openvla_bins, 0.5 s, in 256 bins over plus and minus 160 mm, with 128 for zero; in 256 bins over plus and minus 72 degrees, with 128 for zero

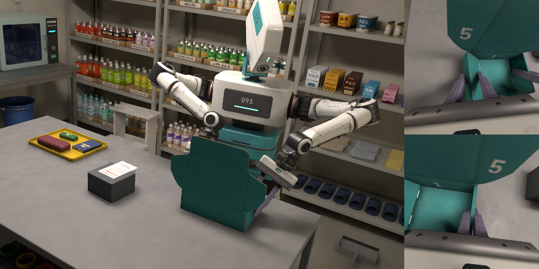R -34 201 1343, -29 96 -2, -87 -26 41, 9. L 155 236 1252, -58 81 10, -78 -58 24, 40. Base. Camera 718, 9 -92 -37

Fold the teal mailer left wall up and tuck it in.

128 128 128 128 128 128 14 133 135 128 112 138 100 36 128 128 128
